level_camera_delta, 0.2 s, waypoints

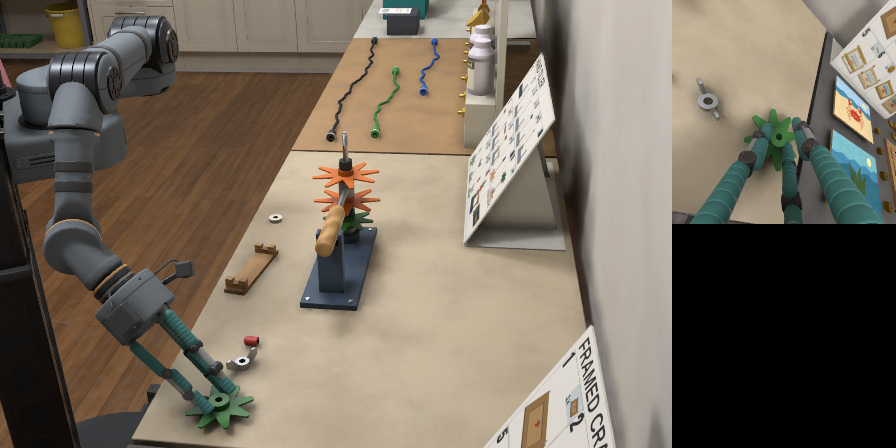R -199 753 945, 66 67 -32, 60 -74 -30, 36. Base. Camera 792, -2 46 89, 100 4 0

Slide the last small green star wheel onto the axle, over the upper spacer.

R502484503500499500495 B500500500
